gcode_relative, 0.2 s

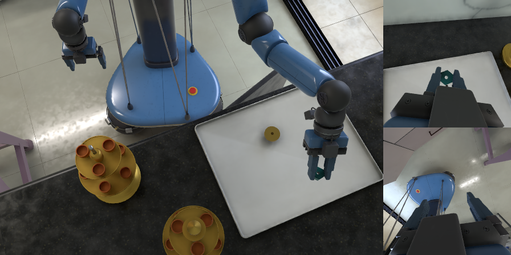R 240 -220 -1, 0 0 -100, 0 -100 0, 94. L 693 430 117, 64 -4 -77, -5 -100 0, 30. Base. Camera 910 74 1062, -37 3 -93, 8 100 0

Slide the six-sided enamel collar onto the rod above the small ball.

T2 G91 G1 X-4.4 Y-43.1 Z18.2 A0.2 B0.0 C0.9 S20.9
